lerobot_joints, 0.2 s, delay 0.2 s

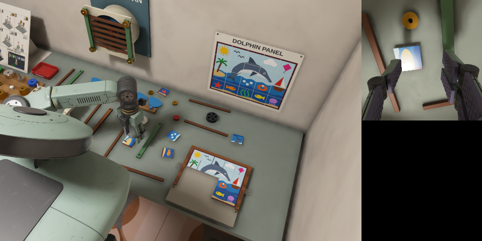R joints -76 105 69 132 65 95 -50, 549 31 67, 0 -1 -100, -18 -98 1, 54. Torso joints 591. Base. Camera -91 -403 1040, 61 23 -76, 39 -92 4
{"j1.pos": -75.8, "j2.pos": 105.0, "j3.pos": 68.6, "j4.pos": 131.8, "j5.pos": 64.5, "j6.pos": 94.7, "j7.pos": -49.9, "grip.pos": 45, "t1.pos": 591.0, "forward.pos": 0.0, "left.pos": 0.0, "turn_left.pos": 0.0}

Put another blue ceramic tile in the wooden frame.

{"j1.pos": -79.4, "j2.pos": 103.8, "j3.pos": 72.3, "j4.pos": 133.2, "j5.pos": 68.2, "j6.pos": 92.9, "j7.pos": -53.3, "grip.pos": 45, "t1.pos": 591.1, "forward.pos": 0.0, "left.pos": 0.0, "turn_left.pos": 0.0}
